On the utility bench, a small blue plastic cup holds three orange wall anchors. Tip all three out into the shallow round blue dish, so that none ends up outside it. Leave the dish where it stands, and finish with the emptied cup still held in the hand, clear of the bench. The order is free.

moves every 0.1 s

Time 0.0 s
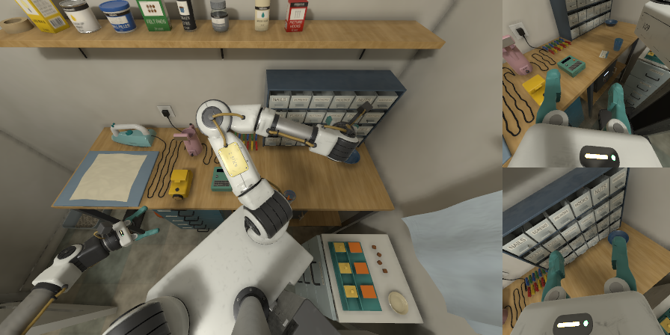C557 R579600363542539582589500455072e480574335 L418644292572526565558530424072e394595190

R501500499 L501499499
R500501503500501500500
R498503509500502501500
R493509518499505501500
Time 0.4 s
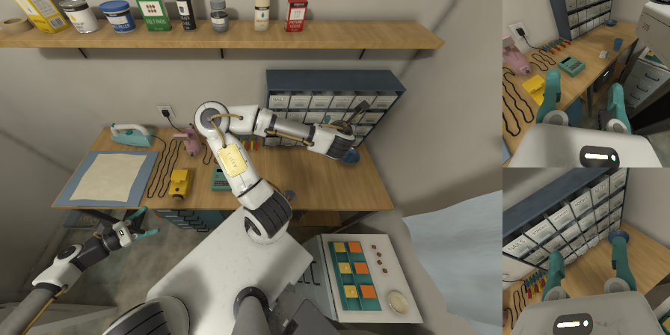C557 R578601365543539581588500453072e479575335 L418644292572526565558530424072e394595190

R487517528499508502500
R481526532498510502500 L500500500
R475533531498512503500
R472539525498513503500
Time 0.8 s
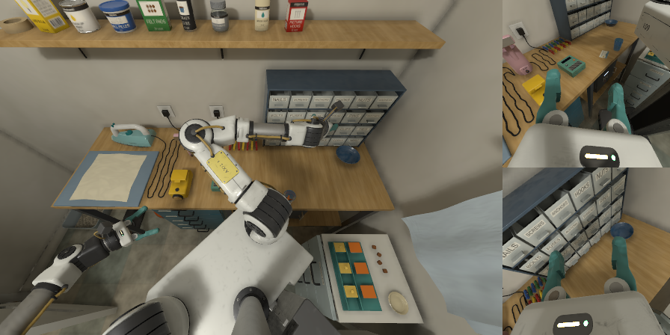C557 R569613378553543573580502440072e466586330 L418645292572526565558530424072e394595190

R470542517498513503500
R469545508498512503500
R470546501498512503500
R470546495498512503500
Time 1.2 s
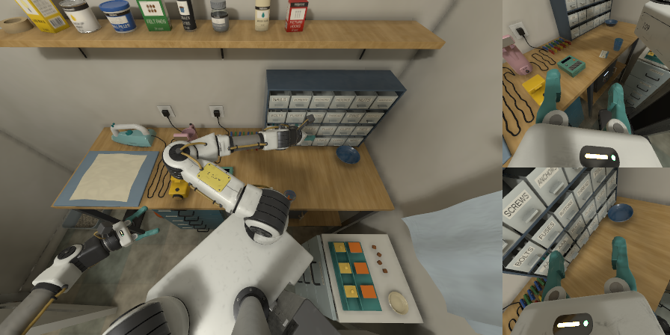C557 R557632381564547561568503427072e455595318 L418644292572526565558530424072e394595190

R471546490498511503500
R472547485497511503500
R473547481497511503500
R474545478498511503500
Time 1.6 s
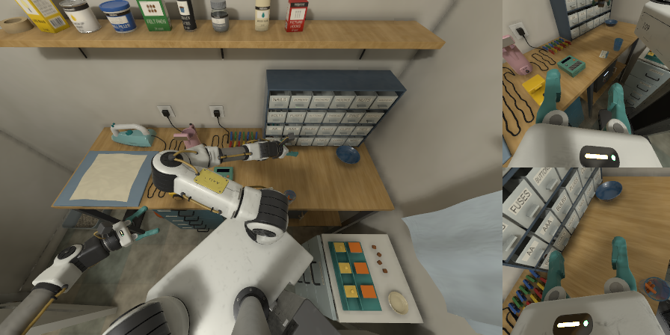C557 R545651375571551549556503417072e451592308 L418645292572526565558530424072e394595190

R476545474498511503500
R478544470497511504500
R481543468497511504500
R483541465497511504500
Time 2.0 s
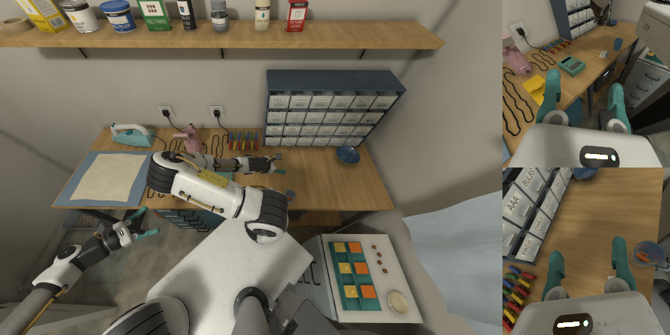C557 R535669362575555537542503409072e451589305 L418644292572526565558530424072e394595190

R486540461497512504500
R489537457497512504500
R493534455498512504500
R497529456498512504500
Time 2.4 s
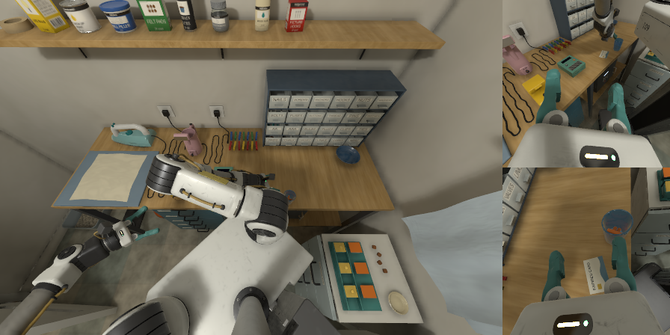C557 R531684344578558523527502404072e451592305 L418645292572526565558530424072e394595190

R501522460497511504500
R503515470498508503500
R504509480498505502500
R504504490499503501500
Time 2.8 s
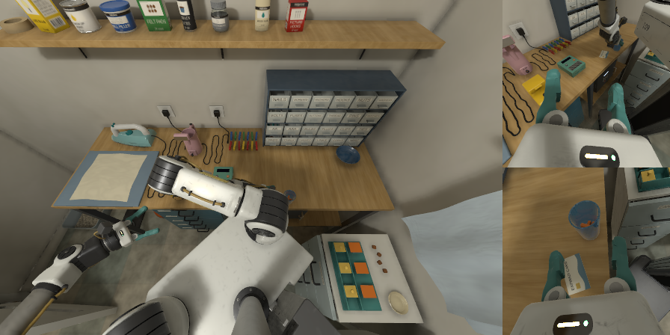C557 R532689333578561514518500402072e450594306 L418644292572526565558530424072e394595190

R503501496
hold
R501500500
hold
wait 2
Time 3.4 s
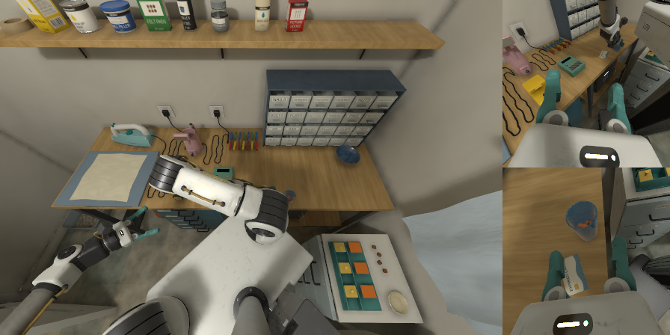C557 R532689333578561514517500401072e450594307 L418645292572526565558530424072e394595190

R502500500
hold
hold
R502500500
R506503500
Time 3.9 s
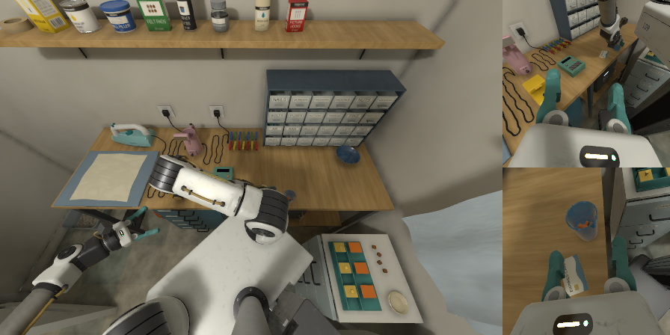C557 R533690333578561514517500401072e450595307 L418645292572526565558530424072e394595190

R511508501
R519514503
R526519504500500501500
R528521504
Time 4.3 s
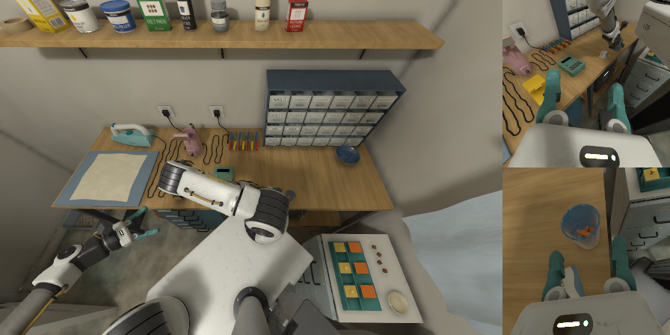C557 R541696334578561513517500401072e450605310 L418645292572526565558530424072e394595190

R526519504
R521516503
R517513502
R511508501
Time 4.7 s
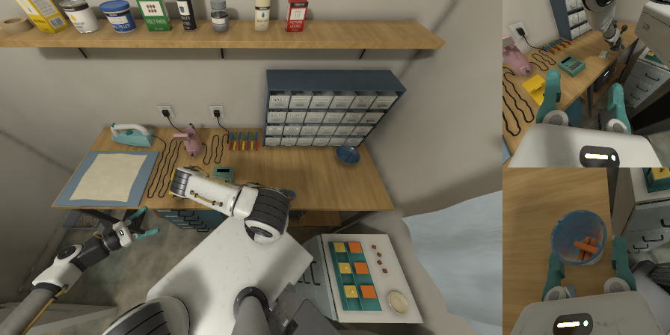C557 R549703336578561513517500401072e452619314 L418644292572526565558530424072e394595190

R507504500
hold
hold
R501500500
R501500500500500500480
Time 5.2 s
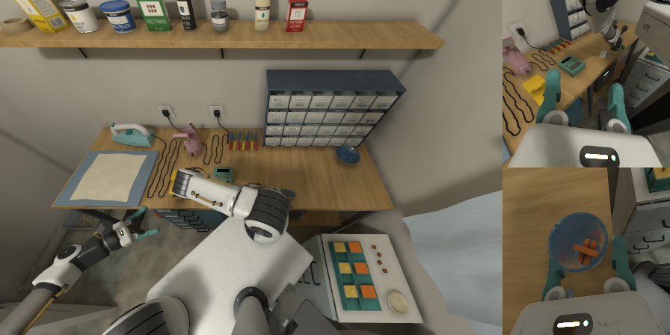C557 R550704336578561513517500401072e452621314 L418645292572526565558530424072e394595190

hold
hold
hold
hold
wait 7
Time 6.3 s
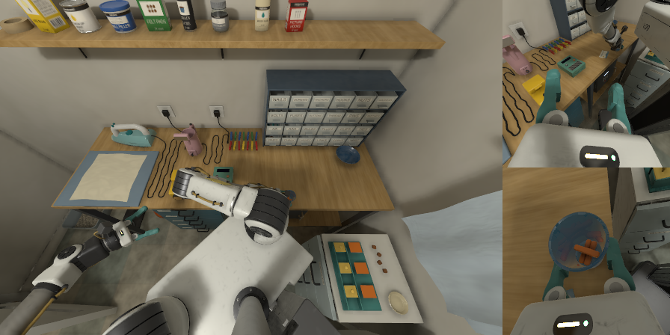C557 R550704336578561513517500401054e452621314 L418645292572526565558530424072e394595190

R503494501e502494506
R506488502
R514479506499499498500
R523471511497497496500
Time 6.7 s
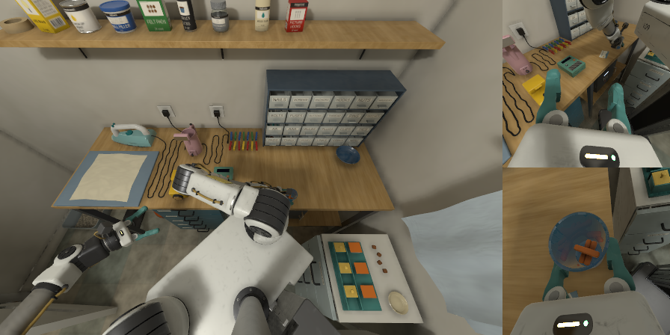C557 R552699337578561513517500401054e453618317 L418645292572526565558530424072e394595190

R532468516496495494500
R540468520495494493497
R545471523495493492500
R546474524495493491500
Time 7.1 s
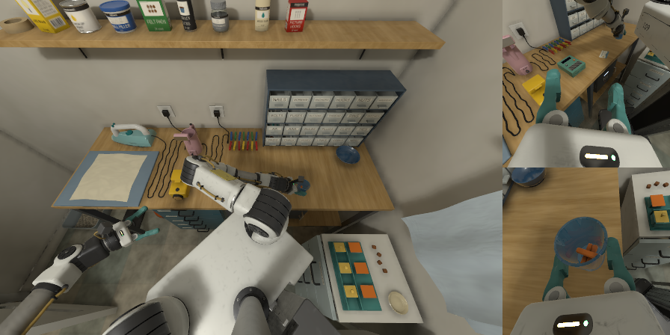C557 R565688344582556515523492403055e458619325 L418645292572526565558530424072e394595190

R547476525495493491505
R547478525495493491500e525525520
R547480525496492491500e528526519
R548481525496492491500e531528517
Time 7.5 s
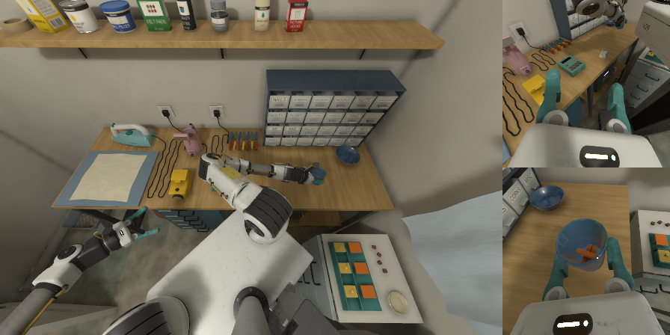C557 R586678356587545520532481407055e468628334 L418645292572526565558530424072e394595190

R549482525495492491500e534529515
R548484526495493492500e538528513
R548486526495493492500e540526511
R549487526495492491500e543520512
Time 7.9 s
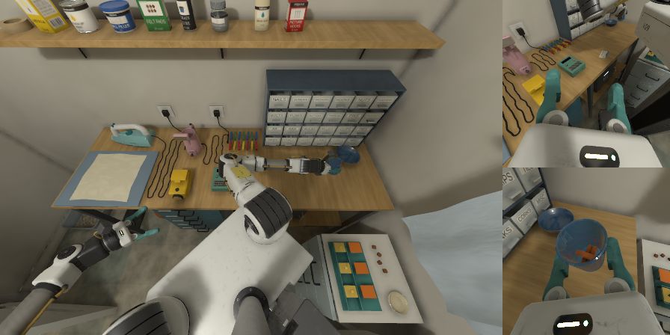C557 R606671367589537526537470412054e484638341 L418644292572526565558530424072e394595190

R548487526495492491500e545514511
R549487526495493491500e547513508
R548488526495493492500e548515503
R548490526495492492500e550515498
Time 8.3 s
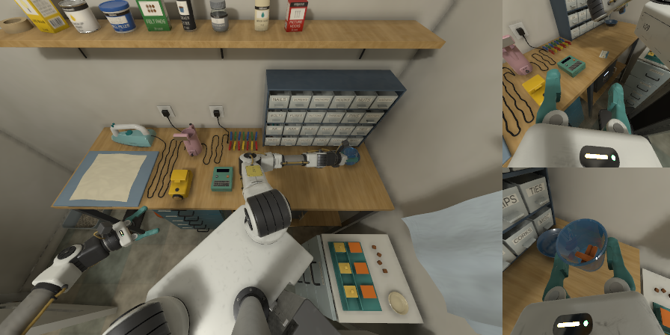C557 R626665379591528532541459419054e503642346 L418644292572526565558530424072e394595190

R548491526495492491500e553513495
R549491526495492491500
R548492526496493492500
R546493526496493492500
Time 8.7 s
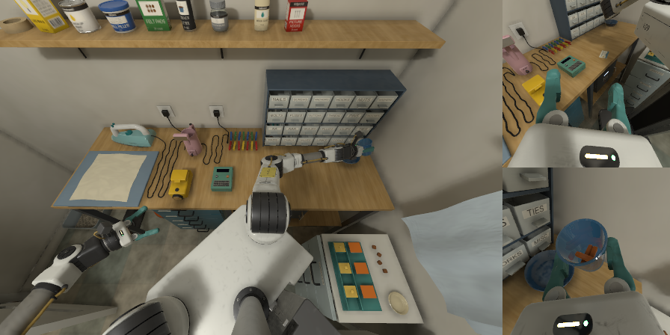C557 R646661391590520539543448426054e526644344 L418644292572526565558530424072e393595190

R542494523496493492500
R536495519496494494500
R526497513497495496500
R515498507498497497500
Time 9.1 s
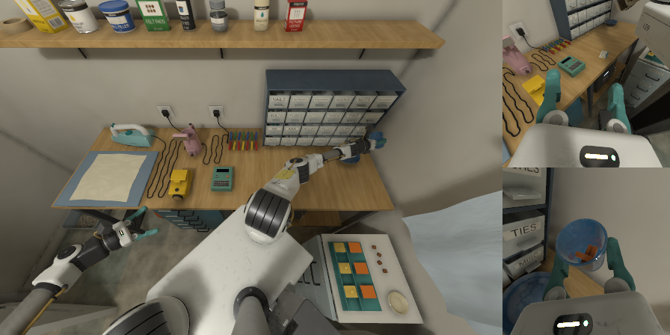C557 R661659399588514545543440433054e548639337 L418644292572526565558530424072e393595190

R505500502499498499500
hold
R499500500
hold
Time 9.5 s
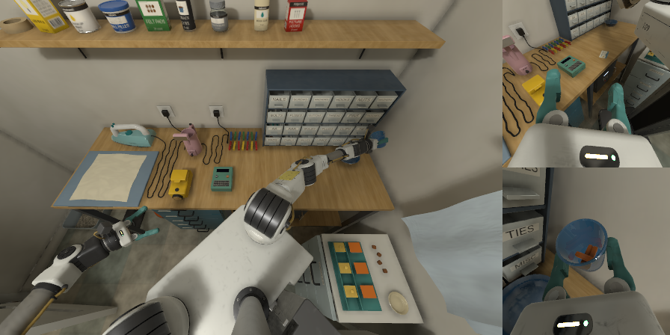C557 R663660400588513546544439434054e552638335 L418644292572526565558530424072e393595190

hold
hold
hold
hold
R497498498
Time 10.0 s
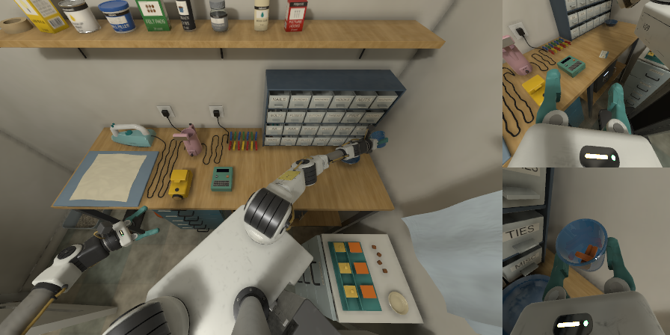C557 R663660400588513546544439434054e552637335 L418644292572526565558530424072e393595190

R497497498
hold
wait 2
R499500499 L499500499
R499504499e500506499 L499505499e500505500
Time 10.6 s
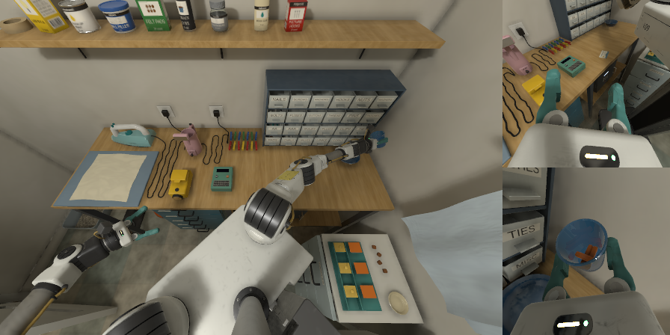C557 R662659400588513546544439434054e551638336 L418644292572526565558530424072e393595190

R499511499e500513499 L499512499e500513500
R500518499e501519499 L500519499e500519500
R500524499e502522498 L500525499e499524501
R500526499e502523498 L499527499e499525501
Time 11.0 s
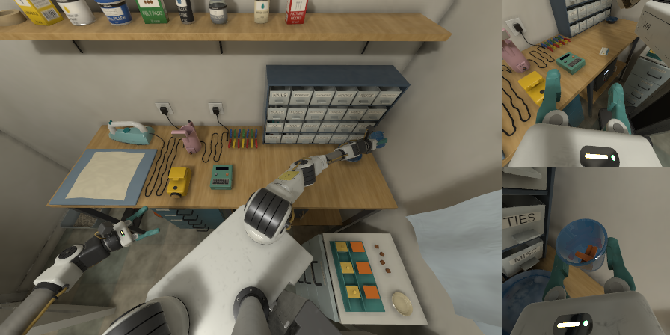C557 R662660400588513546544439434054e551638335 L418645292572526565558530424072e393595190

R499525499e501524499 L499525499e499524500
R499522499e500523499 L499523499e500523500
R499519499e500522500 L500521499e500521500
R499519499e500521500 L499520499e500520500
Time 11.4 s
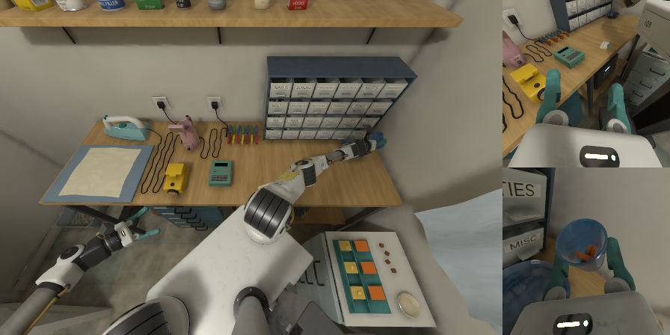C557 R662661400588513546544439434054e551639335 L418646292572526565558530424072e393596190

R499518499e500521500 L499519498e500520500
R500519499e500521500 L499519499e500520500
R500517499e499522501 L500518499e501520499
R500512499e497519503 L500513499e502516499
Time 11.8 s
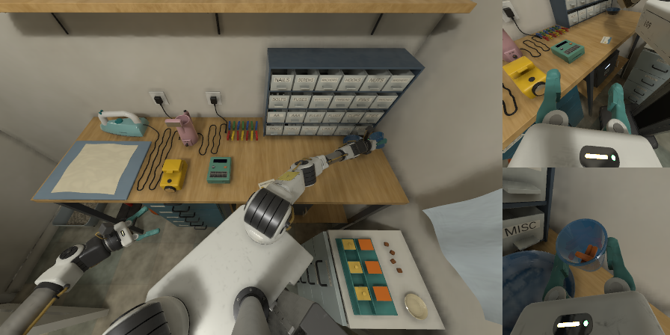C557 R662661400588513546544439434054e551639335 L418646292572526565558530424072e393596190

R499504499e497510503
Re499502501
hold
hold
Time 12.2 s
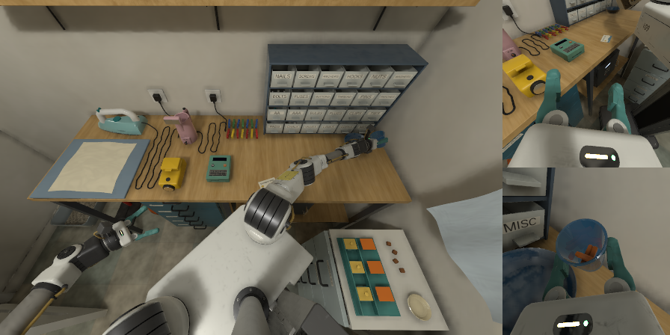C557 R662659400588513546544439434054e551639336 L418644292572526565558530424072e393595190

hold
R499499499498500498500
R498499499495499497500
R497499499490498495500
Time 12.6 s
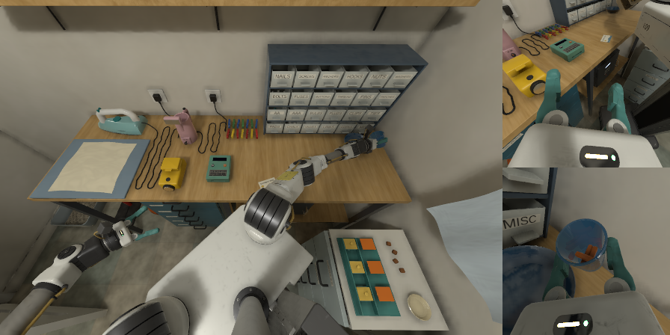C557 R662660400588513546543434438054e550639336 L418644292572526565558530424072e393595190

R496499499487498493500
R496498499485498492500
R496498499484498492500
R497499499484498492500
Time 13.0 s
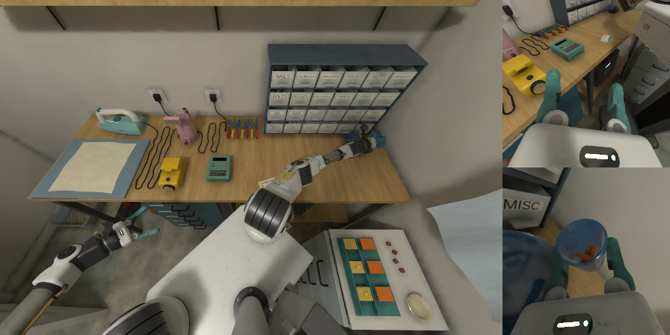C557 R660659400588513546536418455054e548641336 L418644292572526565558530424072e393595190

R497499499485498492500
R497498499485498492500
R497498499485498492500
R497499499484498492500
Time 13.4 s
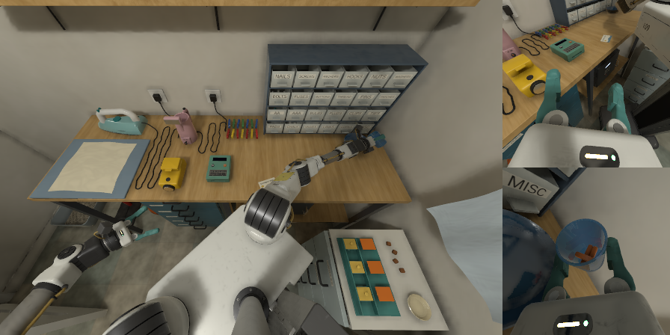C557 R659659400588513546526407475054e547642336 L418644292572526565558530424072e393595190

R497499499484498492500
R498499499484497493500
R498499499485497493500
R499499498485498492500
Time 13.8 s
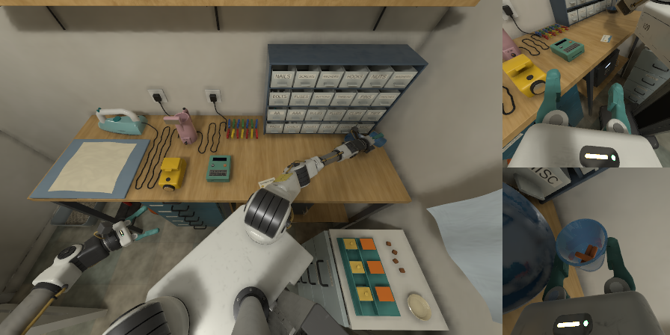C557 R659660400588513546516401498054e547644335 L418644292572526565558530424072e393595190

R499499499485498492500
R499499499485498492500
R499499499485498493500
R499498500486498493500
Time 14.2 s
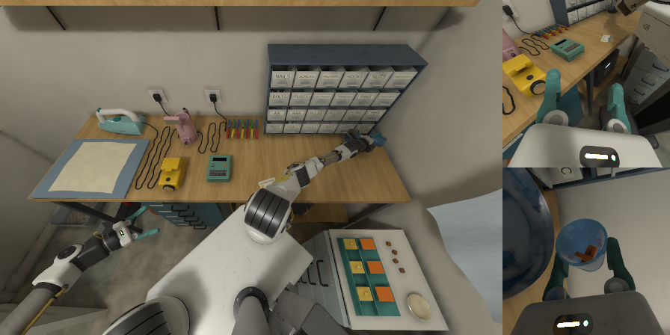C557 R658660400588513546505402520054e547644335 L418644292572526565558530424072e393595190

R498498501486498493500
R497498503485498492500
R496498503485498492500
R496499504485497492500
